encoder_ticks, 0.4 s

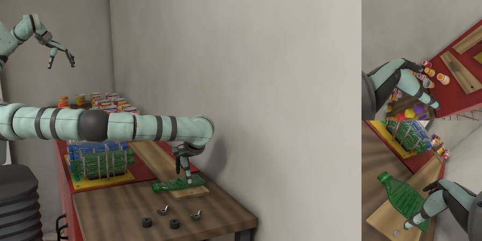R joints 78 72 -79 42 -72 103 50, 550 -466 40, 0 0 -100, 19 98 0, 59, tips 13 -9 104, 13 88 104, 6 36 62. L joints 116 92 -56 120 141 -118 98, 398 249 341, 0 0 -100, -100 0 0, 81, tips 13 10 103, 18 -89 104, 3 -90 105. Torso joints 222. Base. Camera -54 -1397 506, 52 82 -25, 84 -54 -2
2938,2866,1153,2520,1226,3224,2616,59,13,-9,104,13,88,104,6,36,62,3365,3100,1413,3418,3650,704,3161,81,13,10,103,18,-89,104,3,-90,105,222,0,0,2048

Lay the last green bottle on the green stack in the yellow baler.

2922,2853,1155,2508,1232,3215,2603,59,13,-9,104,13,88,104,6,36,61,3365,3100,1412,3418,3650,704,3161,81,13,10,103,18,-89,104,3,-90,105,222,0,0,2048
